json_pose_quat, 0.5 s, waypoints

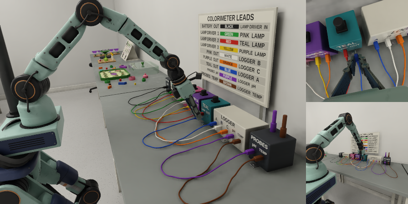R 685 -75 840, 42 -1 -91, -2 -100 0, 13. Base. Camera 233 -973 1266, 25 91 -33, 95 -29 -7
{"arm": {"position": [0.685, -0.075, 0.840], "rotation": [0.004, 0.977, -0.010, 0.215], "gripper": 0.013}, "base": [0.000, 0.000, 0.000]}

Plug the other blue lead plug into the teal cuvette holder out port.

{"arm": {"position": [0.706, -0.081, 0.839], "gripper": 0.000}}
